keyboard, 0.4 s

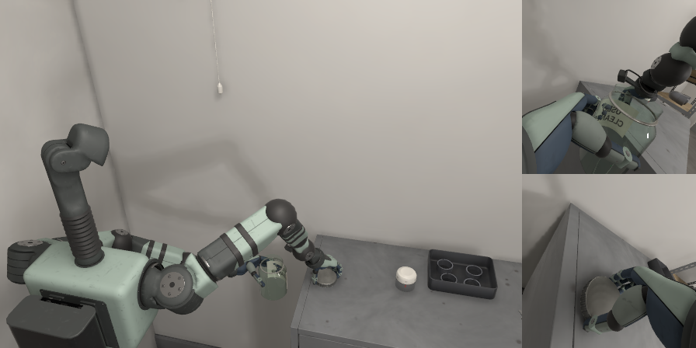R 158 1131 1159, 0 100 0, 85 0 53, 69, tips 13 -1 104, 17 81 105, 3 81 105, -11 76 102. L -19 1075 1121, 81 26 -52, -54 0 -84, 81, tips 13 13 102, 17 -81 105, 3 -81 106, -10 -80 102. Camera 1142, -3 53 85, 100 5 0

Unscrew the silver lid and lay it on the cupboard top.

R> f1 w1 z3 thumb 0 -16 1 index 1 10 0 middle -1 6 0 ring -1 4 0 L> x14
